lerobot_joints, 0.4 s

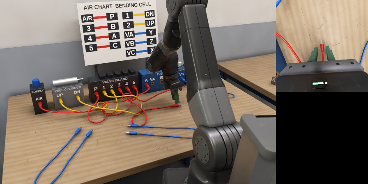R joints -14 47 88 -20 48 108, 586 5 44, 4 -25 -97, -99 -17 0, 28. Torso joints 478. Base. Camera -433 259 642, 88 -6 -48, -6 -100 2
{"j1.pos": -13.5, "j2.pos": 47.4, "j3.pos": 87.9, "j4.pos": -20.3, "j5.pos": 47.7, "j6.pos": 108.0, "grip.pos": 25, "t1.pos": 477.6, "forward.pos": 0.0, "left.pos": 0.0, "turn_left.pos": 0.0}

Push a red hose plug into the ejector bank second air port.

{"j1.pos": -13.7, "j2.pos": 50.2, "j3.pos": 89.0, "j4.pos": -22.1, "j5.pos": 43.9, "j6.pos": 111.0, "grip.pos": 0, "t1.pos": 477.7, "forward.pos": 0.0, "left.pos": 0.0, "turn_left.pos": 0.0}
